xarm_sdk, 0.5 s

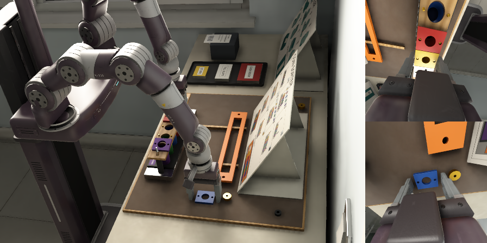R 503 -233 25, 0 0 -100, 100 1 0, 74. L 343 79 119, 0 0 -100, -100 0 0, 56. Base. Camera 804 -1191 1071, -26 75 -60, 96 24 -12
right.set_servo_cartesian([503.4, -233.4, 24.6, -180.0, 0.1, 90.3])
right.set_gripper_position(665)
left.set_servo_cartesian([343.0, 79.0, 119.2, -179.9, 0.2, -89.8])
left.set_gripper_position(502)
base.move(0.0, 0.0, 0.0)

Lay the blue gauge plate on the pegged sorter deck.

right.set_servo_cartesian([503.7, -233.0, 24.5, -179.8, 0.1, 90.3])
right.set_gripper_position(412)
left.set_servo_cartesian([343.1, 79.0, 118.8, -179.9, 0.3, -89.8])
left.set_gripper_position(638)
base.move(-0.1, 0.0, 0.0)
